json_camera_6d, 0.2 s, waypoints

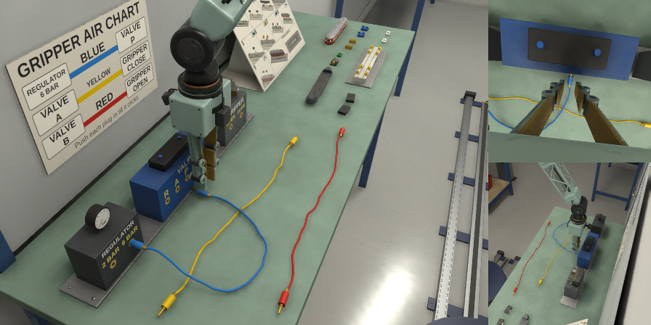R -93 32 1026, -2 76 65, 44 -57 69, 30. Base. Camera 750, 0 -77 -64
{"arm": {"position": [-0.093, 0.032, 1.026], "rotation": [-0.899, -0.297, 0.320, 0.437, -0.574, 0.692], "gripper": 0.030}, "base": [0.000, 0.000, 0.000]}

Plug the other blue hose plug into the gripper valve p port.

{"arm": {"position": [-0.092, 0.037, 1.030], "rotation": [-0.896, -0.299, 0.327, 0.443, -0.573, 0.689], "gripper": 0.030}, "base": [0.000, 0.000, 0.000]}
